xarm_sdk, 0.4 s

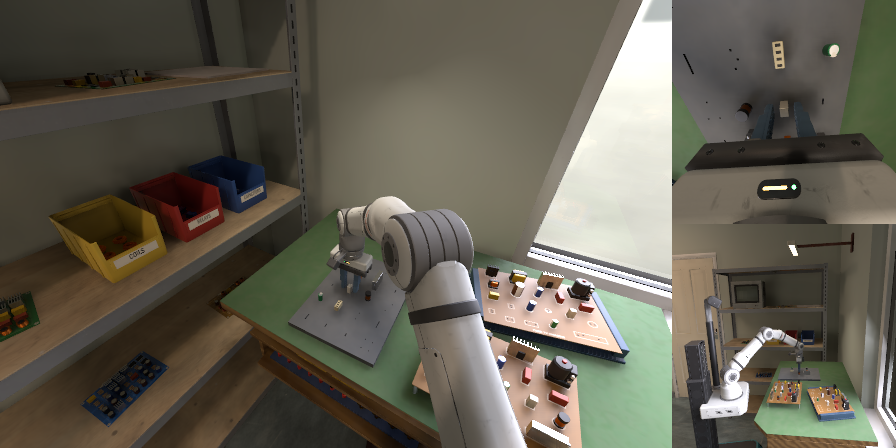R 622 323 40, 0 0 -100, 22 98 0, 28. Base. Camera 9 176 659, 81 25 -54, 30 -96 0
arm.set_servo_cartesian([622.5, 323.1, 40.4, -180.0, -0.3, 167.6])
arm.set_gripper_position(218)
base.move(0.0, 0.0, 0.0)

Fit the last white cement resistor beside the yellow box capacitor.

arm.set_servo_cartesian([622.6, 323.5, 31.0, -180.0, -0.2, 167.6])
